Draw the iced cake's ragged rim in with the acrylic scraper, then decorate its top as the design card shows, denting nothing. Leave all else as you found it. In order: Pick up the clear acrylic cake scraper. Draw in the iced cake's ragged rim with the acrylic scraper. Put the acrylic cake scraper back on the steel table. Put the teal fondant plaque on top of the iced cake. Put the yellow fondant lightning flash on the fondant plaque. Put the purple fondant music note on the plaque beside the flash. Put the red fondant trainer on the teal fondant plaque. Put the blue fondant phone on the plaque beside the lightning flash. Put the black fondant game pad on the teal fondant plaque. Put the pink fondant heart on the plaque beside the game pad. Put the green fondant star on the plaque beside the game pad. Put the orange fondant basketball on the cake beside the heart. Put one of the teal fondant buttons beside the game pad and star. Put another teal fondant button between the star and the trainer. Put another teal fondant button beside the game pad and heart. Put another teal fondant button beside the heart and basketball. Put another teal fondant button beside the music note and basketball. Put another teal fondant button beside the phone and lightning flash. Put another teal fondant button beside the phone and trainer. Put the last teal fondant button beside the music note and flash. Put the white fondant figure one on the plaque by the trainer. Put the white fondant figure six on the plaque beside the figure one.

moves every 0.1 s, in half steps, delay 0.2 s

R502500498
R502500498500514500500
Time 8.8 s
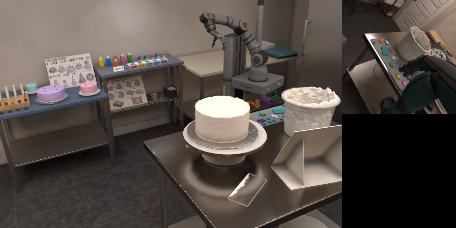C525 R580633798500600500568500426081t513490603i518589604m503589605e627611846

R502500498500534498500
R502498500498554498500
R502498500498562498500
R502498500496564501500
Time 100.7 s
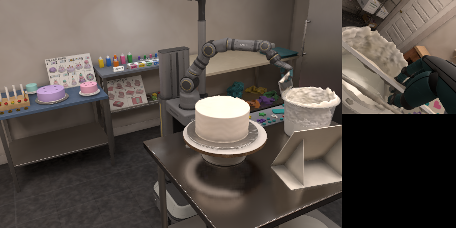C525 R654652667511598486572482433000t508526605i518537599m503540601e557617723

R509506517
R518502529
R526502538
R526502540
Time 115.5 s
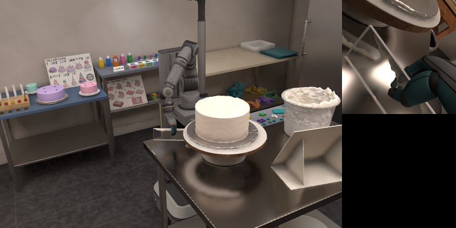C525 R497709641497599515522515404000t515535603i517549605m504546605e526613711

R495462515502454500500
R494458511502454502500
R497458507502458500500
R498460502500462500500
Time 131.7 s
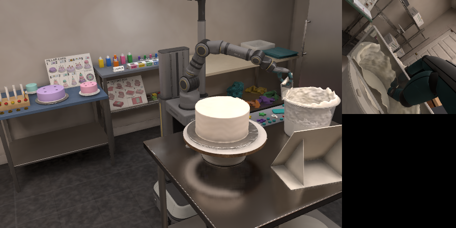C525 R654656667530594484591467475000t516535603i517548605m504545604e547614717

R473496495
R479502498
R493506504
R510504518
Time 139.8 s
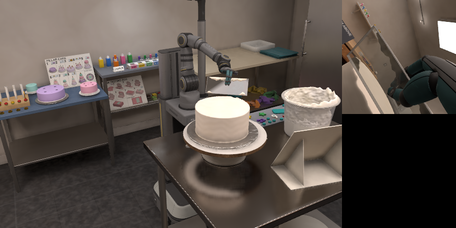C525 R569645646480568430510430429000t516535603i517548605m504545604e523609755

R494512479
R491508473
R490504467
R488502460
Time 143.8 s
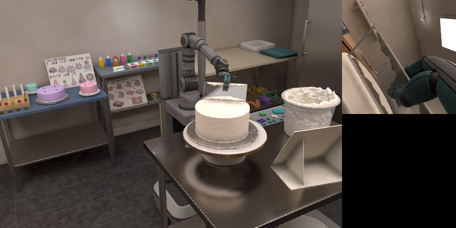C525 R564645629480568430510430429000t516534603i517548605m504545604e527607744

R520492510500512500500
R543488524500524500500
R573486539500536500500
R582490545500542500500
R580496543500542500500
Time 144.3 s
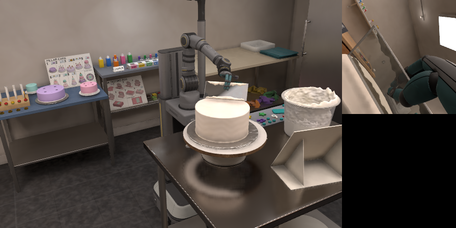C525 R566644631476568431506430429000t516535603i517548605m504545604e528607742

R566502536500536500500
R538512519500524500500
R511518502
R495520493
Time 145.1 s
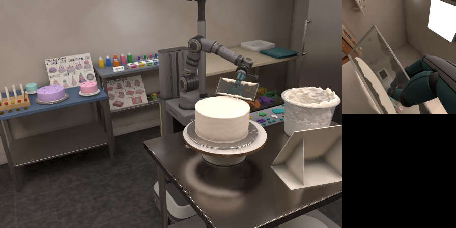C525 R581646639457568440485430430000t516535603i517548605m504545604e538610725

R479504474
R473502467
R470500461
R470500459
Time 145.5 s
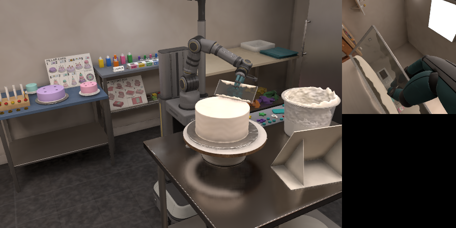C525 R578648635457568440485430430000t516534603i517548605m504545604e537610724

R470498461
R473490467
R483478475500502500500
R510474490500508500500
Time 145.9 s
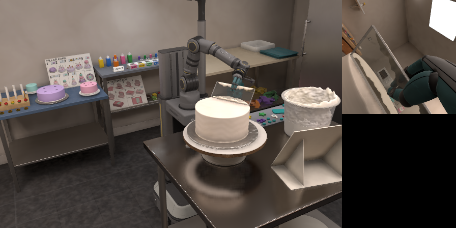C525 R573648629457568440485430430000t516534603i517548605m504545604e537610723

R540476504500518500500
R569484519500528500500
R584490524500534500500
R582496525500534500500
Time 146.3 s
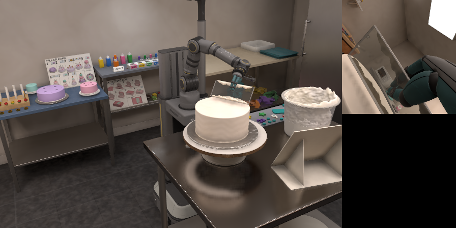C525 R574644626455568443482430431000t516534603i517548605m504545604e538611720

R567502521500528500500
R537510511500518502500
R508518500
R491520494
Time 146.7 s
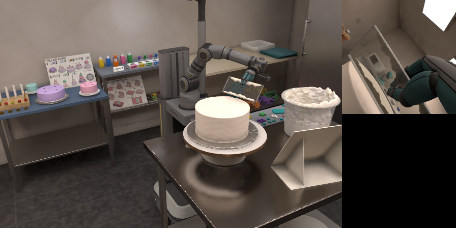C525 R588643631444568453469430436000t516534603i517548605m504545604e551619709

R488518490
R486512491e490500492
R483510487
R477506484
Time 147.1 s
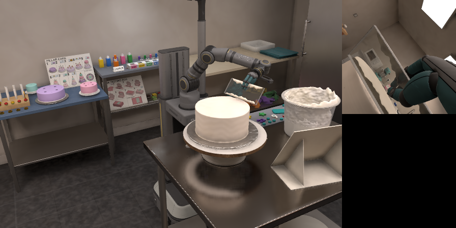C525 R588647631442568455467430437000t516534603i517548605m504545604e553622707

R471504479
R466502474
R462502471
R459500469
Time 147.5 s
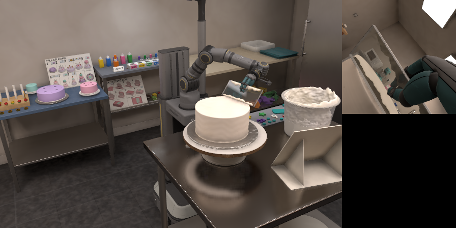C525 R585648628442568455467430437000t516534603i517548605m504545604e551621706

R460498471
R464488474
R471478479
R483480487
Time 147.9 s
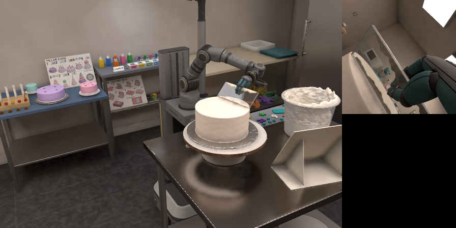C525 R578648623442568455467430437000t516534603i517548605m504545604e548620706

hold
hold
hold
R501482516503490495500
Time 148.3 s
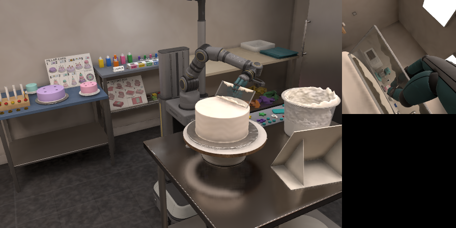C525 R575646621442568455467430437000t516534603i517548605m504545604e546619707

R505462534506480491500
R512438559509464486500
R519426576513452485500
R536426589515440485500
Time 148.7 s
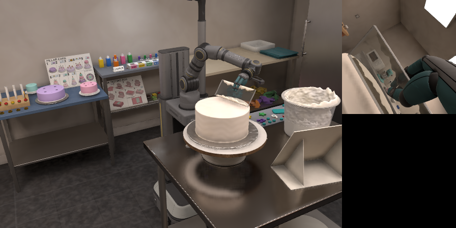C525 R576643623446570453469432434000t516534603i517548605m504545604e544616710

R551434594515436485500
R571454590515436485500
R584472583514436487500
R594492573514434489500
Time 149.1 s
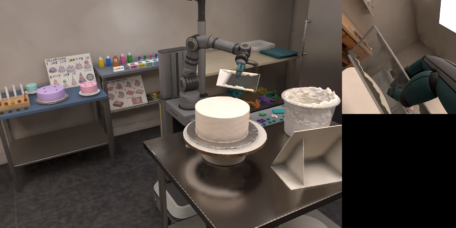C525 R582631637470578445487440421000t516534603i517548605m504545604e534608731

R601504566515434491500
R605516559515434493500
R606524553513434495500
R608530550512434498500
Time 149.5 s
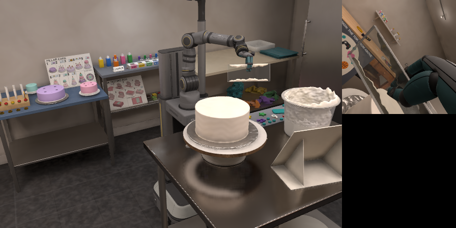C525 R599629651497584446516447417000t516534603i517548605m504545604e529608743

R609532546512434500500
R610536544511434504500
R612538539511434506500
R612546533510434508500
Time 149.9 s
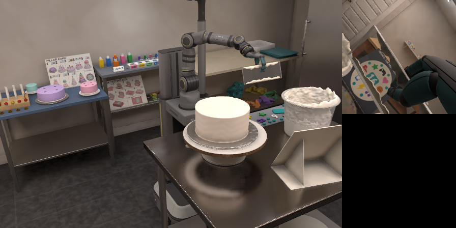C525 R619634661519587455547452426000t516534603i517548605m504545604e529607742

R611550525508434509500
R605556516506438511500
R593556508504442511500
R578550503505452513500
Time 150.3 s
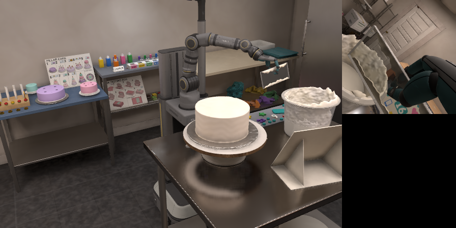C525 R639641668529591470575459448000t516534603i517548605m504545604e535608732

R559542499502462512500
R536528497502476508500
hold
hold
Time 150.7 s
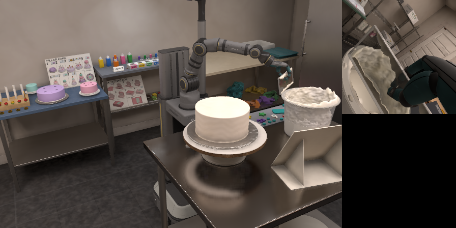C525 R654650670529594481590466473000t516534603i517548605m504545604e544613717

hold
R498510498
R498522498
R498528500
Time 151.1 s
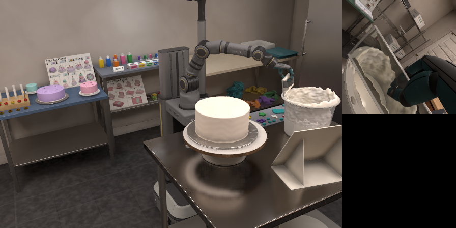C525 R656652670529594483592468477000t516534603i517548605m504545604e546615714

R500524502
R503518506
R508512511
R514510520
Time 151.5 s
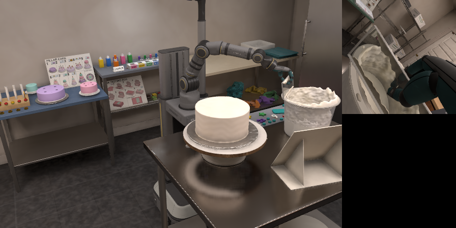C525 R656656670529594483592468477000t516534603i517548605m504545604e546615714

R517510523m499504502
R505508503t497510495m498507503
R485508474t496510496m497509503
R468508451i500490497
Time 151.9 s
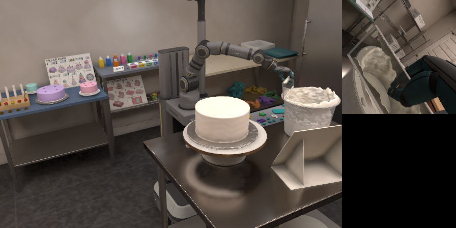C525 R658656673530594483592467477000t516535602i517549605m504546604e547615715

R462506442t496507497i500489496m500499500
R469500455t497507497m502495499
R473494467
R472494481
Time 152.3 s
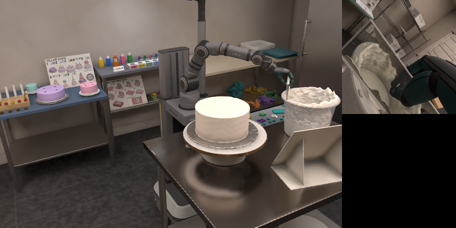C525 R654657668529594483592467477002t514538601i517551606m501553607e545615713

R469500488
R476508492t500507497m500496497
R489512494m500493496
R508512509t501507497m500491495
